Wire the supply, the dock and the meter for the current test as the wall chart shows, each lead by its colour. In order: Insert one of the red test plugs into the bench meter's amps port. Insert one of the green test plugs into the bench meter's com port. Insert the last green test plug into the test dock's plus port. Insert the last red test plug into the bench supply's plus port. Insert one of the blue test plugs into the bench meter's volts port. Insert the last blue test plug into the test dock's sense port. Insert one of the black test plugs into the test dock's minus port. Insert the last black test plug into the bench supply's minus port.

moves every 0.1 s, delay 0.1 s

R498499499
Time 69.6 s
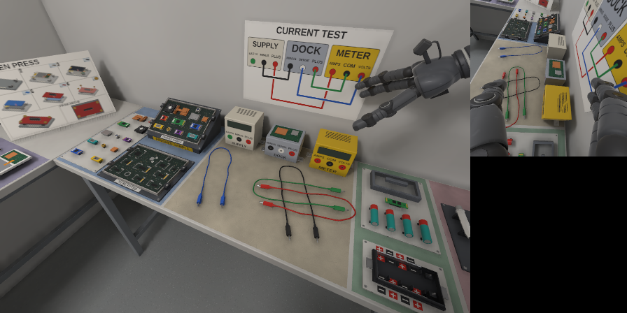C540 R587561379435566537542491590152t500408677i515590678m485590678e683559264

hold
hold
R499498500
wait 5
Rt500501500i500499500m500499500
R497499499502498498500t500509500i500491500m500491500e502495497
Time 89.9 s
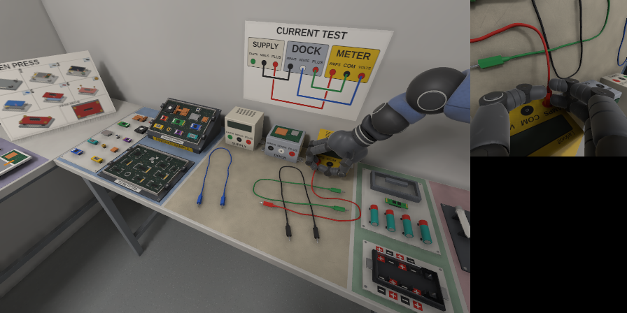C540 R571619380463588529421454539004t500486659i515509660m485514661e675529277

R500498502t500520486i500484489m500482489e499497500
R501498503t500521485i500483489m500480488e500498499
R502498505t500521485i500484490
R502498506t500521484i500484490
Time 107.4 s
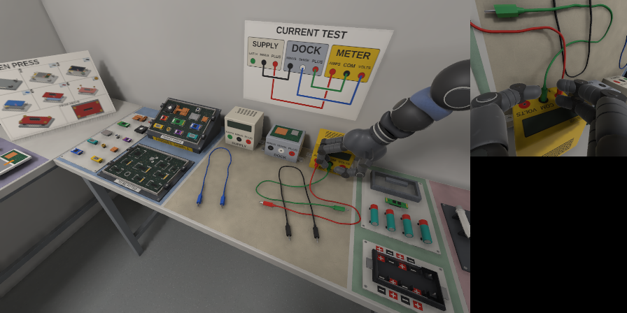C540 R579611374470590530418459540024t500476659i515522660m485523660e672503269

R493485479502526488500e477465513
R494492476504530490500e476470516
R495497476504530496500e482480513
R496499477503529502500e489488508
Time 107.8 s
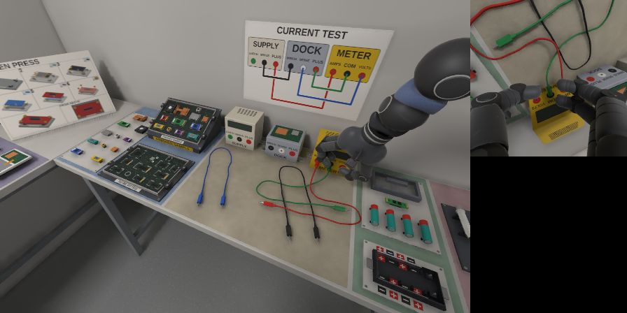C540 R578606365497592540435468569024t500476659i515522660m485523660e663490274

R497500477499528508500e498495500
R497501477493527512500e504500495
R497503478487526513500e504503497
R496506480482526512500e501505504
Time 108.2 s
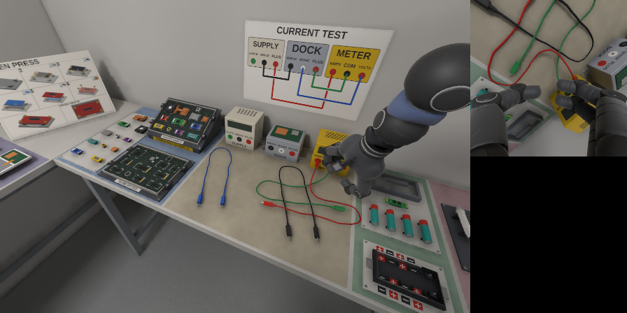C540 R577607356502593538468465588024t500476659i515522660m485523660e662488274

R495511481480526509500e495507513
R496515483481524505500e490508520
R497516487484519501500
R497514491488513500500
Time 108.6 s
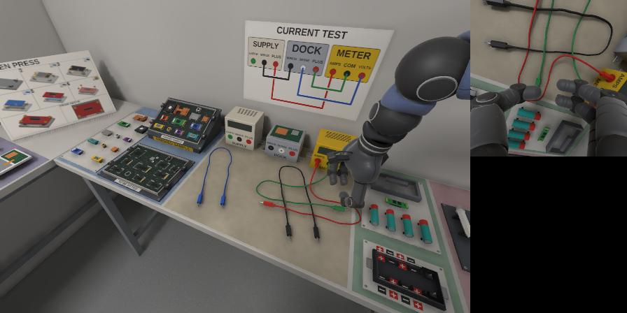C540 R576612347499599512509488599024t500476659i515522660m485523660e660490279

R498511495493507499500
R499506498497502499500
R499502499499500500500
hold
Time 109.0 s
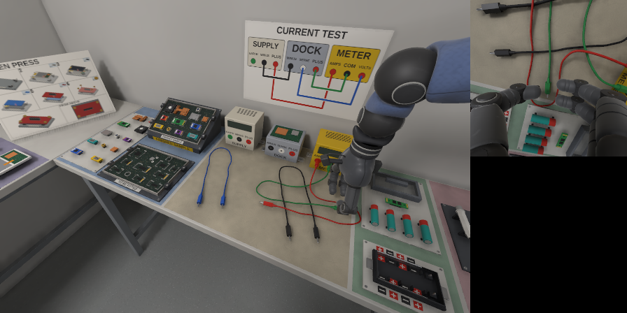C540 R576617344500600500521500598024t500476659i515522660m485523660e657493284

hold
hold
hold
R498503499
R498509498
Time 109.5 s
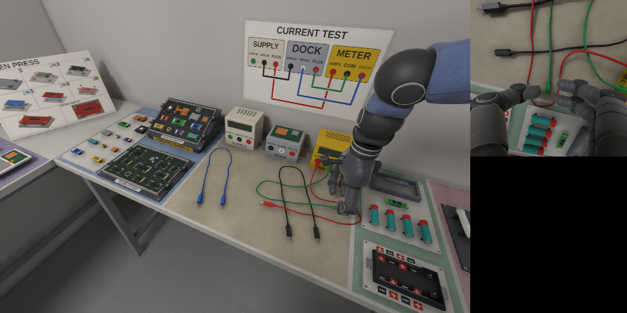C540 R576618344500600500521500598024t500476659i515522660m485523660e657494285

R498513498500501500500
R498515498
R498514498e502509504
R499511498
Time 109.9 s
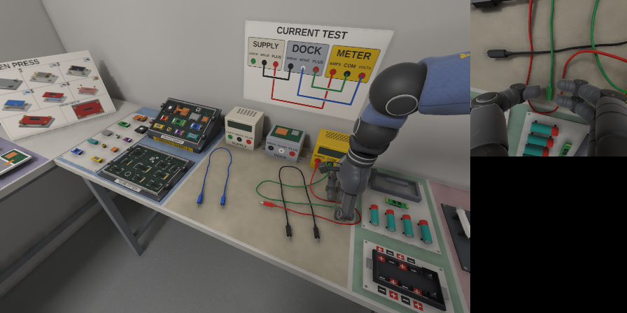C540 R575625343500600500522500598024t500476659i515522660m485523660e658498287

R498507499
R499505499
R499502500
hold
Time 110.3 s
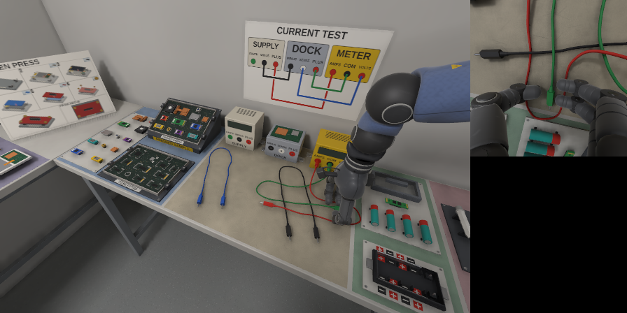C540 R575627343500600500522500598024t500476659i515522660m485523660e658499288

hold
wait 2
R500500503t500505500i500495500m500495500
R500500505
Ri500496500
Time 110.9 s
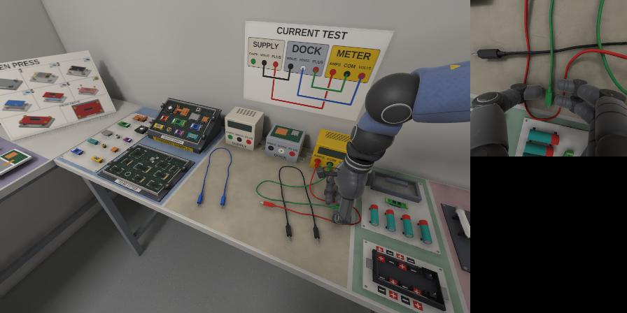C540 R576628345500600500522500598017t500480659i515518659m485519659e658500288

Rt500503500i500496501m500496501
R499500500t500503500i500496501m500496501
Rt500503500i500495500m500496500
Rt500504500i500495500m500495500
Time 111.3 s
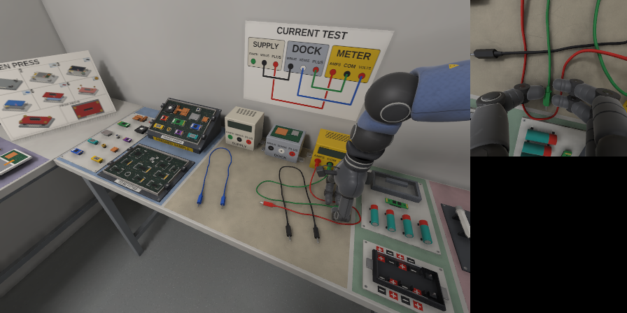C540 R576627345500600500522500598010t500483659i515515660m485516660e658500288

Rt500504500i500495500m500495500
Rt500501500i500495500m500499500
Rt500499499i500494499
Ri500494499m500500499
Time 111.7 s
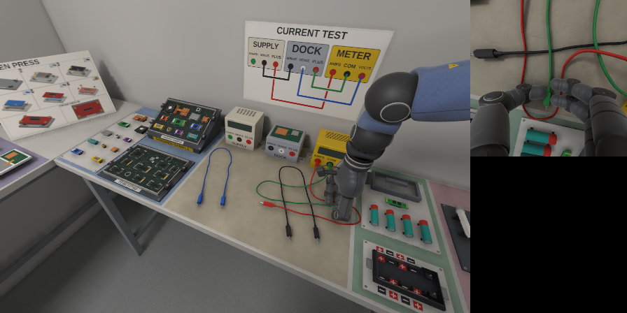C540 R576627345500600500522500598006t500484659i515511661m485514661e658500288

Ri500494499
R499498499i500494500
R499496499t500504498i500497498m500497499
R498493499
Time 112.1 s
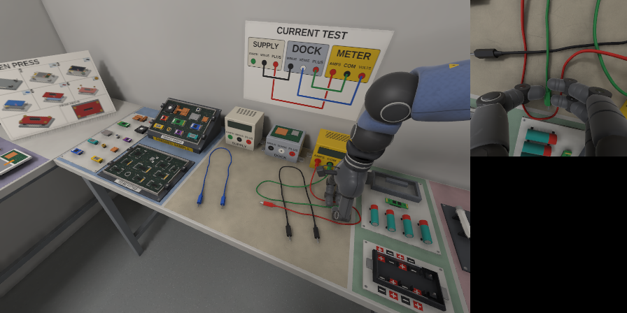C540 R576627345500600500522500598005t500483658i515506661m485514660e658500288

R498489499i500498498m500497499
R499487499
R499487499
R498492500t500504499i500497498
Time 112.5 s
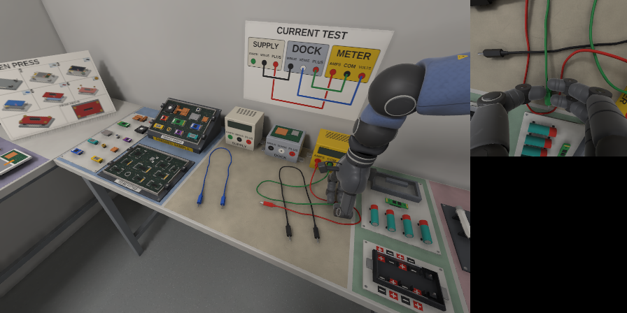C540 R576622345500600500522500598004t500484658i515507660m485514660e658497286

R498496500m500496499
Rm500496498
Rt500505498i500496498m500495498
Ri500495497m500495497
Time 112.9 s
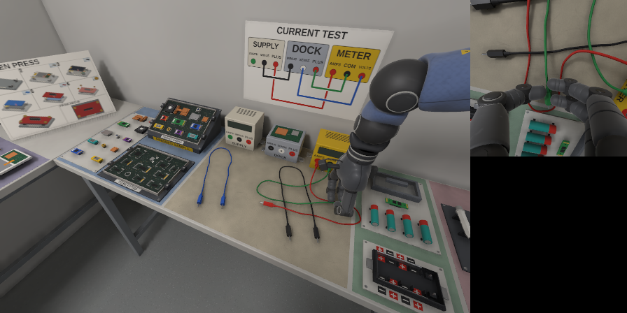C540 R576622345500600500522500598003t500485658i515507661m485514661e658497286

Rt500506497m500494497
R499499500i500494497
Rt500507497
Rt500507496i500493496m500493496
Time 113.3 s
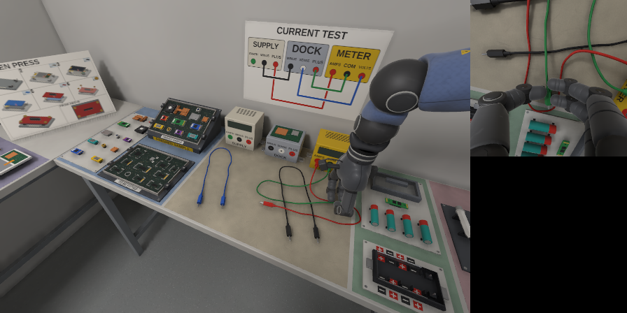C540 R576622345500600500522500598003t500485658i515507661m485514661e658497286

Rt500508496
Ri500492495m500492496
R498495500t500509495e499496498
R497490502501498500500
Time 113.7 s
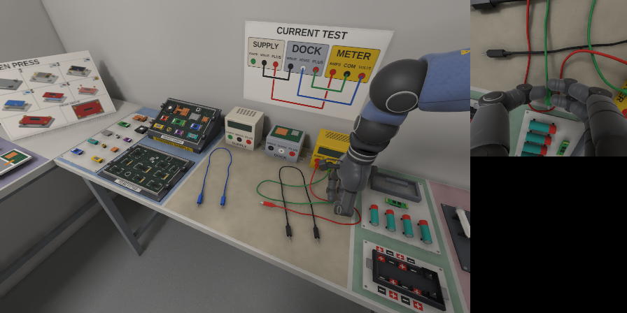C540 R576621345500600500522500598002t500486658i515507661m485514660e657496286

R493482506505493501500i500491495m500491496
R489477511509487501500t500510494i500491494m500491495
R484474518514480500500
R479475524518475498500e499489492
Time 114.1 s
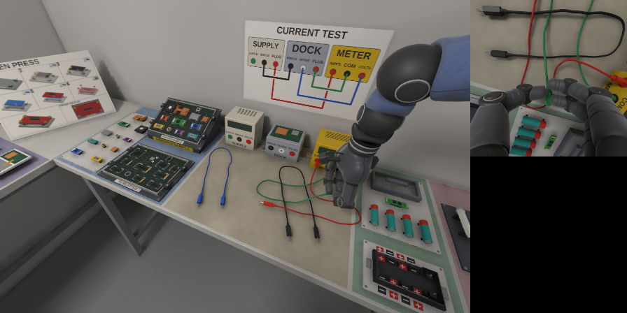C540 R573614349498600509508491599002t500486658i515507661m485513661e658492284

R477481526519473495500t500511494i500490494m500490495e494489499
R476488527519473492500
R476494528514473492500t500512493i500489493m500489494
R476499528507472494500
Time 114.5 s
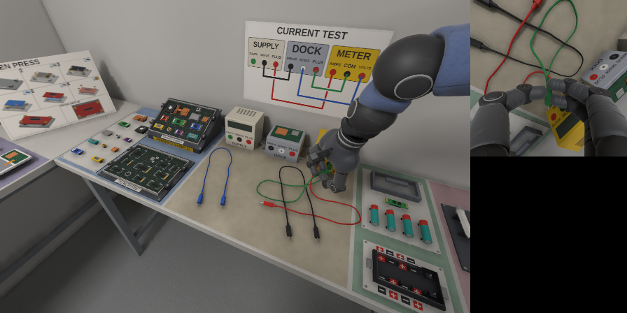C540 R563607361497594534467467588002t500486658i515507661m485513661e655487284

R477503529500471498500t500513492i500488493m500488494e498514513
R478506530496470502500e501519512
R479511529496471506500e505527512
R481516526497474508500t500515491i500487492m500487493e509532511
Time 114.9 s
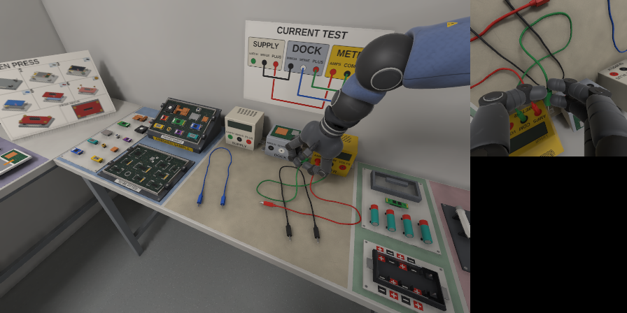C540 R553609374484594529432468566002t500486658i515507661m485513661e651491291

R486517519499480508500e509531509
R490515513500486507500
R495511507501493504500t500516490i500486491m500486492
R499507504500498502500
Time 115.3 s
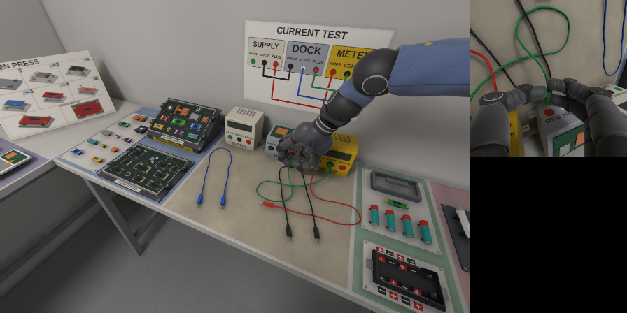C540 R547617382467592521420461546001t500486658i515507661m485513661e654504295

Rt500517489i500485490m500485491
hold
R499499500501500500500
Rt500518488i500484490m500484491
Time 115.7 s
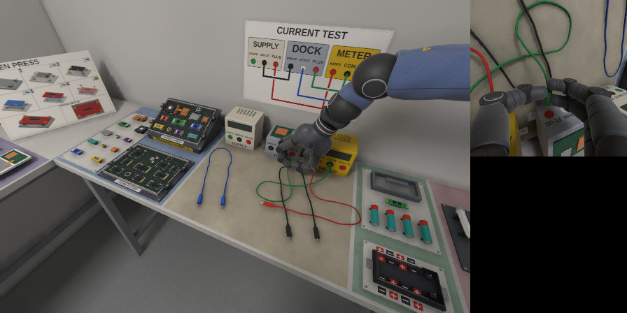C540 R548617382467592521420461545001t500486659i515506661m485513661e654505296

hold
Rt500519487i500483489m500483490
hold
hold
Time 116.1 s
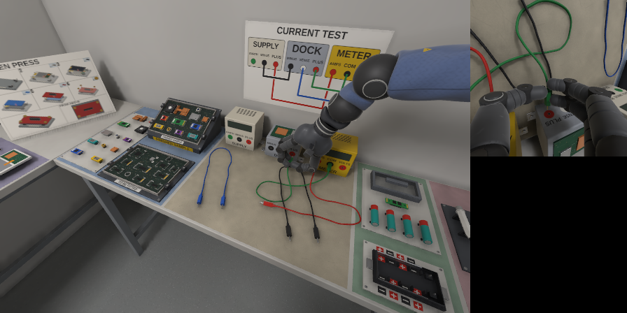C540 R548618382466592521420460545001t500486659i515506661m485513661e654506295

R500499504499498500500t500520486i500482488m500482489
R502499507499496500500
R503500508499496500500t500521485m500481489
R502500506499497500500
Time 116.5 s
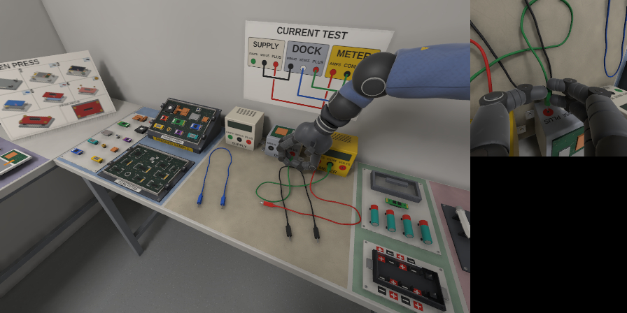C540 R549618385465592518418461542000t500486659i515506661m485513661e654506296

R500500505t500522484i500481487m500481488
R499501503
R499503503
R499503503
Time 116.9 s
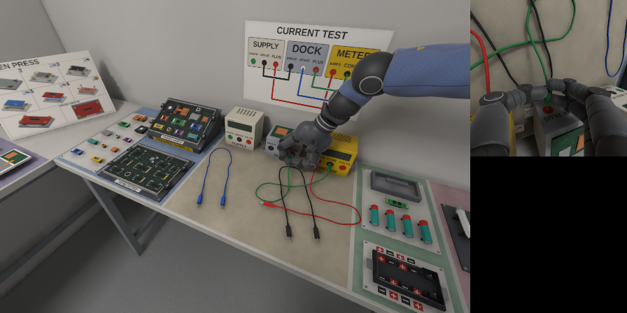C540 R549619387465592517418461542000t500486659i515506660m485512661e653507298

R499501503
R500499503
R501498503
hold
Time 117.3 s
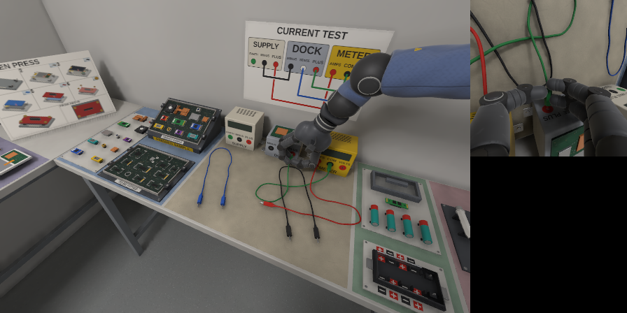C540 R550619388465592517418461541000t500486659i515505660m485512661e653507298

hold
R500499501
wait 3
R501499503
R502499505
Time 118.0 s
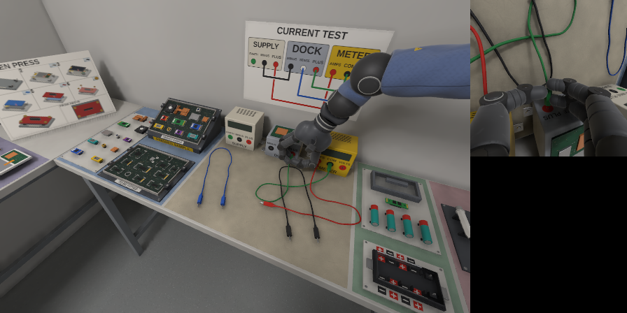C540 R550619388465592517418461541000t500486659i515505660m485512661e653507298

R502499506e499500501
R503499507e498499501
R504498508501500500500
R504498510
